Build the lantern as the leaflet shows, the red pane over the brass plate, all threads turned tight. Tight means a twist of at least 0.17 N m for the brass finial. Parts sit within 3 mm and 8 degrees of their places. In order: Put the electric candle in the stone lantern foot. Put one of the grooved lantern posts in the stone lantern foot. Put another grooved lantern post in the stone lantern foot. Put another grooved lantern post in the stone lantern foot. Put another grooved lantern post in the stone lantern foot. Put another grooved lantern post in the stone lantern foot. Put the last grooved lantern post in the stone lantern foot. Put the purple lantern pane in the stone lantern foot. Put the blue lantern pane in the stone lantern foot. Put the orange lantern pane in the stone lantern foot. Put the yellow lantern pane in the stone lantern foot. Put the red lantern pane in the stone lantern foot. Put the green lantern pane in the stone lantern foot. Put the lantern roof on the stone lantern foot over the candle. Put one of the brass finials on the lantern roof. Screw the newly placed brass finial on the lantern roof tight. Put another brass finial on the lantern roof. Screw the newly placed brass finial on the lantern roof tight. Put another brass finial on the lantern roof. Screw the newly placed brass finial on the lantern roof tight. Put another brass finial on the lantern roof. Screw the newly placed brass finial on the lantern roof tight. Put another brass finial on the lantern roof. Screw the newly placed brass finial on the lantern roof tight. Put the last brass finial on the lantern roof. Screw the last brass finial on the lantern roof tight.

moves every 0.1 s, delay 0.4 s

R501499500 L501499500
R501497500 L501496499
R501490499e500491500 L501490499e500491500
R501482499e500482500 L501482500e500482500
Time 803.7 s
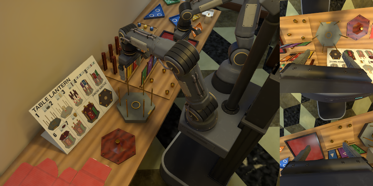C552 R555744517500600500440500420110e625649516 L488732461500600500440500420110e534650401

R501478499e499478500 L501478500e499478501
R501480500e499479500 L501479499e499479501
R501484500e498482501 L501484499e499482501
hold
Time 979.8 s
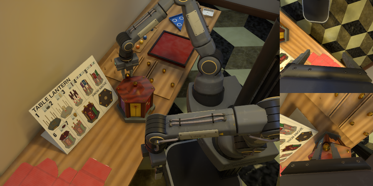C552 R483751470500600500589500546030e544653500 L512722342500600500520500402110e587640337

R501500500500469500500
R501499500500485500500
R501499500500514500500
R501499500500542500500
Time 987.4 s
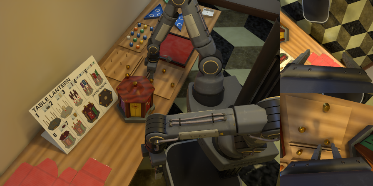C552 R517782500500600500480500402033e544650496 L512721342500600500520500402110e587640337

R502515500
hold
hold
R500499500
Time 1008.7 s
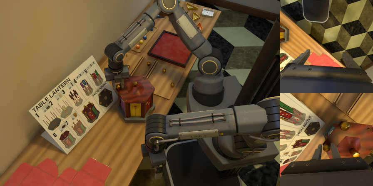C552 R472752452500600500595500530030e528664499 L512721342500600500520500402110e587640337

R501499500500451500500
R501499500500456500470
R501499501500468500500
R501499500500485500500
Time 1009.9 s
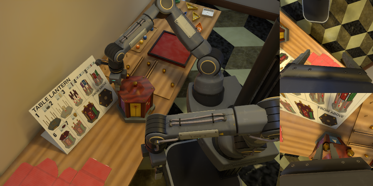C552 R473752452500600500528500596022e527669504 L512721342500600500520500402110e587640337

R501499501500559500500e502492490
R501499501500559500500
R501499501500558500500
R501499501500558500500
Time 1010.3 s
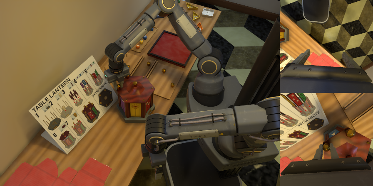C552 R472752452500600500591500542022e528664500 L512721342500600500520500402110e587640337

R501499501500558500500
R501499501500559499500e501495490
R501499501500558499500
R501499501500558500500
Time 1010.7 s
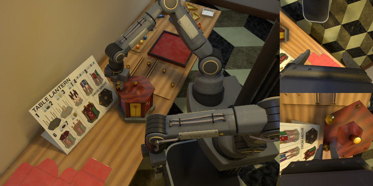C552 R472752452500600500591500458022e530660495 L512721342500600500520500402110e587640337

R501499500500559500500
R501499500500559500500
R501499501500558500500e501495491
R501499501500557500500
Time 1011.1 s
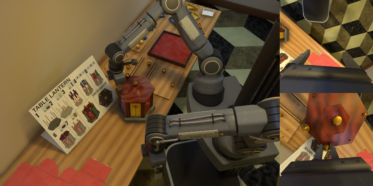C552 R472752452500600500528500404022e531657491 L512722341500600500520500402110e587640337

R501499501500557500500
R501499500500558500500
R501499500500558500500
R501499500500559500500
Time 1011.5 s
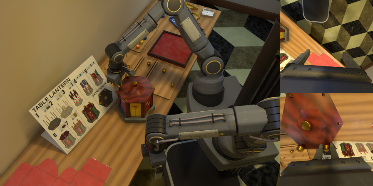C552 R472752452500600500444500417022e532654486 L512721342500600500520500402110e587640337

R501499500500558500500e502497489
R501499500500556500500
R501499501500542500500
R501499501500525500500
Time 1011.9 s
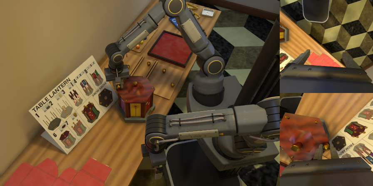C552 R473752452500600500403500476023e533652480 L512721342500600500520500402110e587640337

R501499500500513500500
hold
hold
hold
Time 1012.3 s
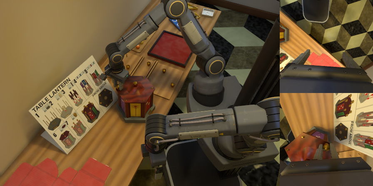C552 R473752452500600500418501558023e534650476 L512721342500600500520500402110e587640337

hold
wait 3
R501499499500501500510
hold
hold
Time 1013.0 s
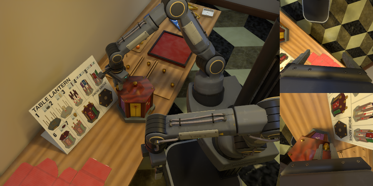C552 R473752452500600500425501566023e534650475 L512721342500600500520500402110e587640337

hold
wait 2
R502492501500494501500
R503479502500485501500
R514471508500474500500
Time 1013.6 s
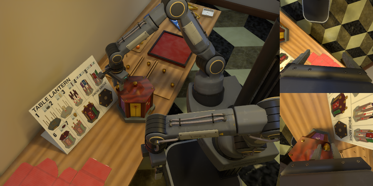C552 R473752452500600500426501567033e534650475 L512721341500600500520500402110e587640337

R532471516500462500500
R547478524500456500500
R554489528500457500500
R556496529500459499500
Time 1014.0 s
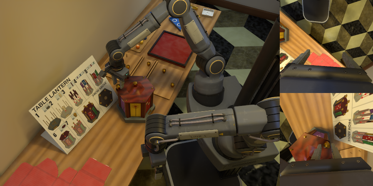C552 R473746452500600500417500555033e536649476 L512721341500600500520500402110e587640337

R557497530501459499500
R558499530501458500500
R559503530500458499500
R556513529500457499500
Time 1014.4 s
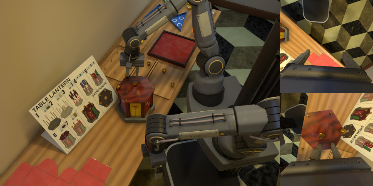C552 R490739461499600499400499503033e554642486 L512721342500600500520500402110e587640337

R551526526500456499500
R545537523500457499500
R540544521501459499500
R538546520501460500500
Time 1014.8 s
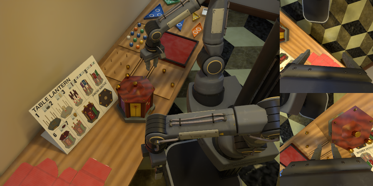C552 R517739475500600500421500439033e578639492 L512721342500600500520500402110e587640337

R538548519500459500500
R532546517500465500500
R522543512501476500500
R514537507501485500500
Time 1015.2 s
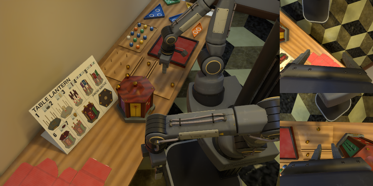C552 R533753484500600500465500406033e587639492 L512721342500600500520500402110e587640337

R507525502
R502513501
R501507500500500500500
R501503501
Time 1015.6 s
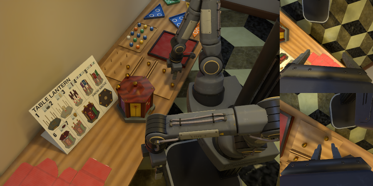C552 R546774491500600500514500401033e569640493 L512721342500600500520500402110e587640337

R501501501
R500500500
hold
hold
